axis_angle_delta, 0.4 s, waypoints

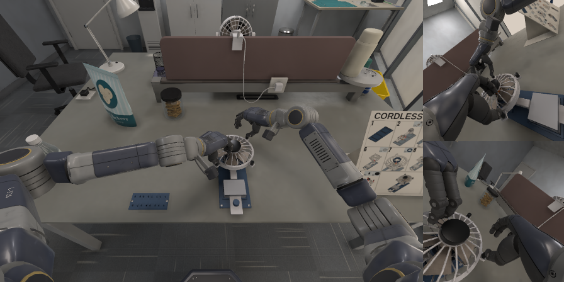R 620 -128 117, 23 21 -95, 68 67 31, 36, tips 14 23 124, 24 75 125, 7 74 125, -10 40 66, -21 39 59. L 493 -35 117, 22 -22 -95, -67 68 -31, 36, tips 14 -23 124, 24 -74 125, 6 -75 125, -10 -40 66, -22 -39 60. Base. Head 0 48. Camera 105 1 619, 67 0 -74, 0 -100 0

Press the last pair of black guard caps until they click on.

right position: 0.1 0.0 -1.5; rotation: 0.14 0.99 -0.04 0.9; gripper: 5.5; thumb: 0.2 -1.9 0.1; ring: 0.0 0.0 -0.1; little: 0.0 0.0 0.0
left position: 0.4 0.1 -1.5; rotation: 0.61 -0.32 0.72 0.4; gripper: 5.7; thumb: 0.1 2.0 0.1; index: 0.0 0.0 0.0; middle: 0.0 0.0 0.0; ring: 0.0 0.0 0.0; little: 0.0 0.0 0.0
base: 0.0 -0.1 0.0
head: -0.1 0.0
